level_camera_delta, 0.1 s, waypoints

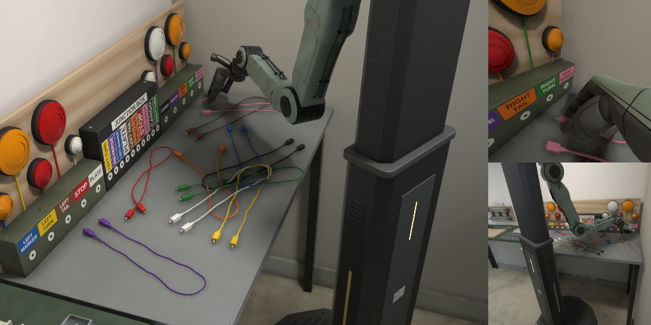R -124 837 1743, -50 87 -2, -4 0 100, 1, tips 19 41 148, 22 69 150, 8 52 82, -13 49 73. Base. Camera 880, -1 54 84, 100 1 0

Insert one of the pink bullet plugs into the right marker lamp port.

R499496501500500500499t500508498i501492498m500500497r500501498 B500500500
